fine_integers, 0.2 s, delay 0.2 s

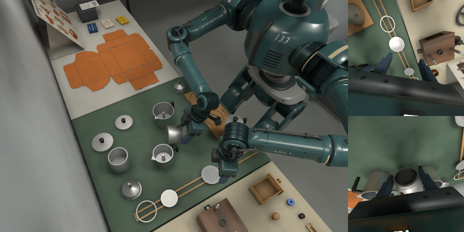R 480 46 866, 35 -14 -92, 37 93 0, 66. L 471 271 961, 0 0 -100, 56 83 0, 70. Base. Camera 750 447 1674, -28 -50 -82, -87 49 0
47997,4597,86566,5162,27067,-1036,6612,47051,27067,96052,-9260,-29984,-42,6961,0,0,0

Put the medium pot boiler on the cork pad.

47994,4634,87792,5141,26992,-1070,5616,47036,27066,96059,-9260,-29985,-46,6961,-2,4,-1
